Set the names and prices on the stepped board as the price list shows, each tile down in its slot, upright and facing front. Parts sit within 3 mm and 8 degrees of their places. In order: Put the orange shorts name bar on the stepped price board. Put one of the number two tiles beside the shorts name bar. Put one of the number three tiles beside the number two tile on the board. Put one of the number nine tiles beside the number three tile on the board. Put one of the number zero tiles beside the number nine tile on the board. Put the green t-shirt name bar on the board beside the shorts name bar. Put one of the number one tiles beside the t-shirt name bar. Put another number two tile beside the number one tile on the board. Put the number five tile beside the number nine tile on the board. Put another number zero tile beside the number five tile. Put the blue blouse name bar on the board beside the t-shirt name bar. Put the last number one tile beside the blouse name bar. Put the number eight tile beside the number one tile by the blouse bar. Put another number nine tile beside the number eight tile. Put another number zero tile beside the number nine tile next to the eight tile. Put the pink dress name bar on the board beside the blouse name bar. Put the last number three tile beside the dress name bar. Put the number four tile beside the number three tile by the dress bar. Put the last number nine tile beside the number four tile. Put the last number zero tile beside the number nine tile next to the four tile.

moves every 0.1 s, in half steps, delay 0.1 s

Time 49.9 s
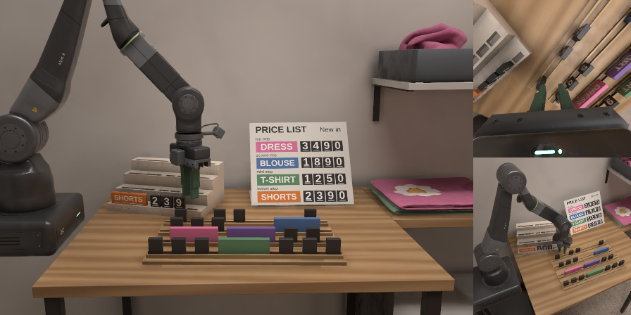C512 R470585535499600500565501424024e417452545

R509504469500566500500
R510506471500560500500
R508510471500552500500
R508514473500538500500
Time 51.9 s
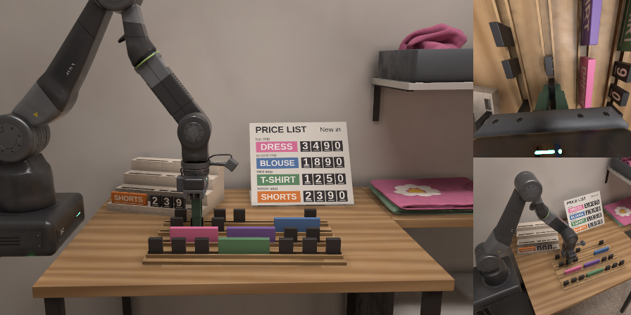C512 R474600522500600500496500400011e431461539

R498464502500498500500
R498462504500488500500
R499466508500478500500
R497474514500464500500
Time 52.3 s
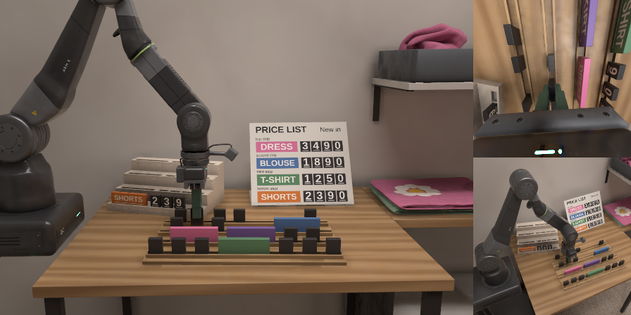C512 R474593523500600500502500400011e427458539

R496478520500450500500
R494482525500440500500
R494484527500436500500
R494488529500434500500
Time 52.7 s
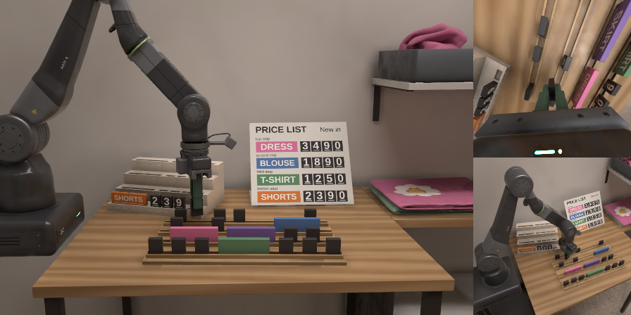C512 R474589527500600500540500408011e423455541

R492490531500432500500
R492492531502432500500
R492494529502432498500
R494494529500432498500
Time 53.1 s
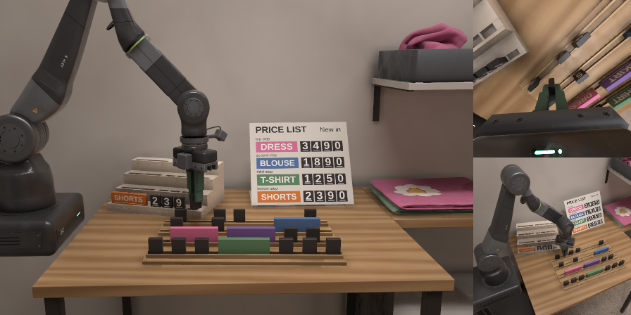C512 R473587534500600501579501439011e420453544

R494494531500432500500
R495496533500432500500
R494498531500434500500
R492498531500434500500
